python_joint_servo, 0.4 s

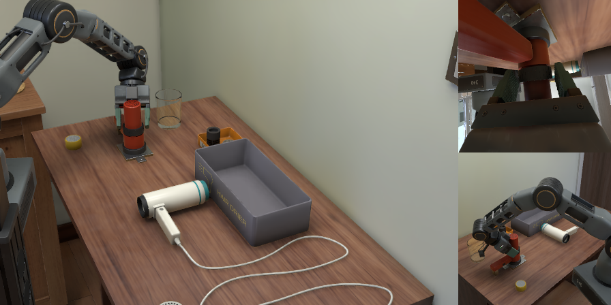R joints 39 54 77 -25 85 -29, 362 -348 83, -67 1 -74, -1 -100 -1, 66. Torso joints 522. Base. Camera -1198 -422 919, 85 -11 -51, -11 -99 3
arm.servo_j([0.685, 0.940, 1.344, -0.431, 1.483, -0.501])
arm.gripper.move(0.066)
torso.move(0.522)
base.move(0.000, 0.000, 0.000)

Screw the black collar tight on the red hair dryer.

arm.servo_j([0.572, 0.703, 1.812, -0.885, 1.011, -0.750])
